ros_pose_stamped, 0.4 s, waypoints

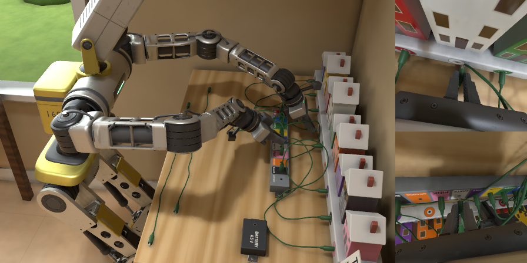R 594 55 62, 72 26 -65, -34 94 -1, 11. L 701 164 36, 53 0 -85, 0 -100 0, 11. Base. Camera 509 -1078 951, -12 78 -61, 99 14 -2
right_pose: {position: {x: 0.5943, y: 0.0550, z: 0.0617}, orientation: {x: -0.159, y: 0.894, z: 0.070, w: 0.414}}
right_gripper: {position: 0.0110}
left_pose: {position: {x: 0.7012, y: 0.1641, z: 0.0361}, orientation: {x: -0.960, y: 0.002, z: -0.278, w: 0.000}}
left_gripper: {position: 0.0110}
base: {forward: 0.0000, left: 0.0000, turn_left: 0.000}

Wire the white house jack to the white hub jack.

right_pose: {position: {x: 0.5943, y: 0.0551, z: 0.0619}, orientation: {x: -0.158, y: 0.894, z: 0.070, w: 0.414}}
right_gripper: {position: 0.0000}
left_pose: {position: {x: 0.7010, y: 0.1783, z: 0.0375}, orientation: {x: -0.960, y: 0.002, z: -0.278, w: 0.000}}
left_gripper: {position: 0.0000}
base: {forward: 0.0002, left: 0.0000, turn_left: 0.000}
